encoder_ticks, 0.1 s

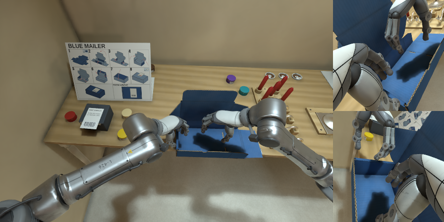R joints 54 16 -41 105 54 -81 20, 596 110 121, -11 14 -98, 53 84 6, 68, tips 12 10 134, 25 95 136, 6 93 135, -11 94 131. L joints 43 80 -48 126 79 -41 27, 572 251 120, -6 -27 -96, -82 56 -11, 48, tips 13 -18 134, 25 -83 135, 6 -83 135, -11 -84 131. Torso joints 596. Base. Camera 253 273 743, 59 5 -81, 7 -100 -1
2662,2236,1586,3248,2668,1125,2274,68,12,10,134,25,95,136,6,93,135,-11,94,131,2537,2961,1500,3486,2945,1586,2355,48,13,-18,134,25,-83,135,6,-83,135,-11,-84,131,596,0,0,2048

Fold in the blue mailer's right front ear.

2602,2261,1606,3346,2584,1093,2417,57,12,21,133,25,88,136,6,89,135,-11,92,131,2614,2884,1467,3447,2973,1507,2230,48,13,-18,134,25,-82,135,6,-83,135,-11,-83,131,596,0,0,2048
